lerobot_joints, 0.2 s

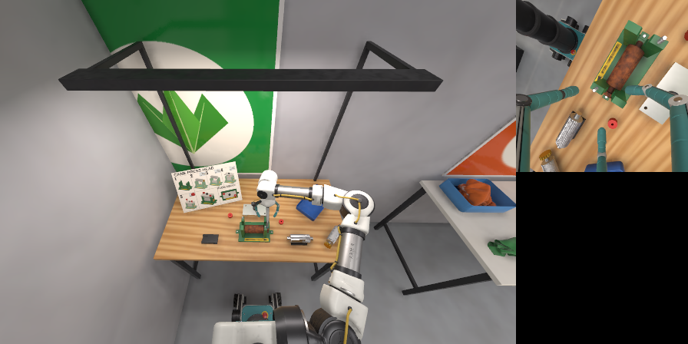R joints 105 29 -106 106 111 -82 73, 500 -64 190, -21 0 -98, 98 -3 -20, 88, tips 0 -50 199, 44 25 199, -44 25 199. Torso joints 437. Base. Camera 61 -9 1109, 66 -1 -76, -2 -100 0
{"j1.pos": 105.1, "j2.pos": 29.3, "j3.pos": -106.3, "j4.pos": 105.6, "j5.pos": 111.3, "j6.pos": -82.0, "j7.pos": 73.4, "grip.pos": 50, "thumb_x.pos": 0.0, "thumb_y.pos": -49.9, "thumb_z.pos": 199.3, "index_x.pos": 43.7, "index_y.pos": 24.9, "index_z.pos": 199.3, "middle_x.pos": -43.8, "middle_y.pos": 24.8, "middle_z.pos": 199.4, "t1.pos": 436.8, "forward.pos": 0.0, "left.pos": 0.0, "turn_left.pos": 0.0}

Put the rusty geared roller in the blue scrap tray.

{"j1.pos": 103.4, "j2.pos": 20.1, "j3.pos": -103.7, "j4.pos": 94.8, "j5.pos": 115.6, "j6.pos": -84.5, "j7.pos": 72.1, "grip.pos": 50, "thumb_x.pos": 0.0, "thumb_y.pos": -50.1, "thumb_z.pos": 199.3, "index_x.pos": 44.0, "index_y.pos": 25.0, "index_z.pos": 199.3, "middle_x.pos": -44.1, "middle_y.pos": 24.9, "middle_z.pos": 199.5, "t1.pos": 437.1, "forward.pos": -0.1, "left.pos": 0.0, "turn_left.pos": 0.0}
